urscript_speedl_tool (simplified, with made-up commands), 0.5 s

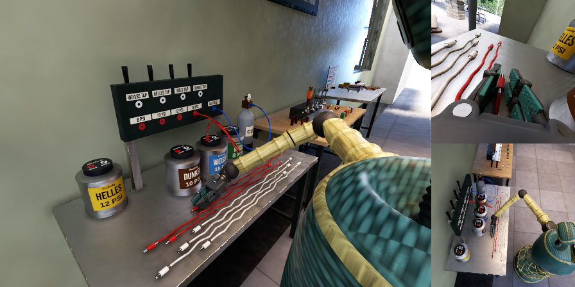R -76 608 747, -66 30 -69, -73 0 69, 21. Base. Camera 638, 0 39 92, 100 0 0

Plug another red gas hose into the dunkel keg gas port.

speedl(in_tool([0.001, 0.000, 0.000, 0.00, -0.01, 0.00]), a=5)
rq_move(255)
set_base([0.000, 0.000, 0.000])
